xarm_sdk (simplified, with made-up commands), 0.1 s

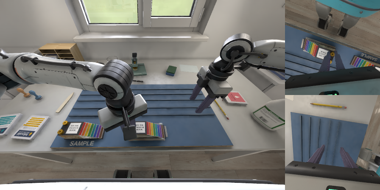R 417 -256 88, 0 0 -100, -100 -1 0, 66. L 292 52 79, 0 -1 -100, -48 88 -1, 18. Base. Head 0 49. Camera 148 0 458, 66 0 -75, 0 -100 0
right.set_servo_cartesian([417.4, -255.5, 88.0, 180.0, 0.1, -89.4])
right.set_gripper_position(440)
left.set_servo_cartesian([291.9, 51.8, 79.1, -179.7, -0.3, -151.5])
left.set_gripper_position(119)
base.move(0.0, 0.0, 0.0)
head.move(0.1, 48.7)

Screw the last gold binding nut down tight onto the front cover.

right.set_servo_cartesian([417.8, -255.9, 87.2, 179.9, 0.1, -89.4])
left.set_servo_cartesian([293.0, 52.7, 78.2, -179.6, 0.1, -178.9])
left.set_gripper_position(80)
base.move(0.0, -0.1, 0.0)
